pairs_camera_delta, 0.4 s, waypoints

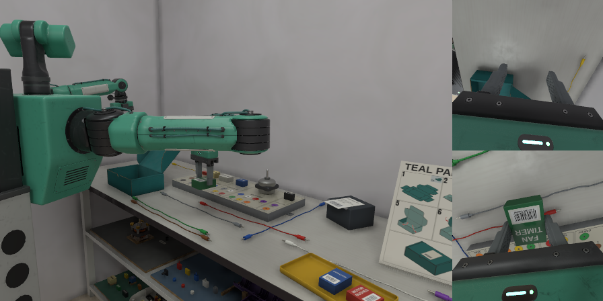R -82 111 1235, -1 98 20, -65 -16 74, 55. L -549 -140 1770, 4 97 26, 72 -21 66, 68. Base. Camera 1254, 1 -98 -19

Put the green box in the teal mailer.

R: position x=-116 y=-21 z=+87 rotation rx=+0.1 ry=-1.1 rz=-0.1 grip=-2 | L: position x=-1 y=+0 z=+0 | base forward=+0 left=+0 turn_left=+0.0
